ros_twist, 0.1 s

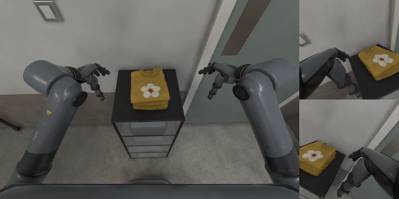R 488 -229 1116, 11 26 -96, 99 5 13, 96, tips 17 -13 122, 29 104 124, 6 107 125, -18 107 121. L 480 184 1118, 13 -26 -96, -99 -5 -12, 96, tips 17 13 122, 29 -106 123, 6 -106 125, -18 -107 121. Base. Head 0 55. Camera 121 1 1526, 57 0 -82, 0 -100 0

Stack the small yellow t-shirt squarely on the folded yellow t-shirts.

right_twist: {linear: {x: -0.030, y: -0.015, z: -0.003}, angular: {x: 0.00, y: 0.00, z: 0.00}}
right_gripper: {position: 0.096}
right_thumb: {thumb_x: 0.000, thumb_y: 0.000, thumb_z: 0.000}
right_index: {index_x: 0.000, index_y: 0.000, index_z: 0.000}
right_middle: {middle_x: 0.000, middle_y: 0.000, middle_z: 0.000}
right_ring: {ring_x: 0.000, ring_y: 0.000, ring_z: 0.000}
left_twist: {linear: {x: -0.032, y: 0.009, z: -0.003}, angular: {x: -0.02, y: 0.02, z: 0.00}}
left_gripper: {position: 0.096}
left_thumb: {thumb_x: 0.000, thumb_y: 0.000, thumb_z: 0.000}
left_index: {index_x: 0.000, index_y: 0.000, index_z: 0.000}
left_middle: {middle_x: 0.000, middle_y: 0.000, middle_z: 0.000}
left_ring: {ring_x: 0.000, ring_y: 0.000, ring_z: 0.000}
cmd_vel: {linear: {x: 0.000, y: 0.000}, angular: {z: 0.00}}
head: {pan: 0.00, tilt: 0.00}
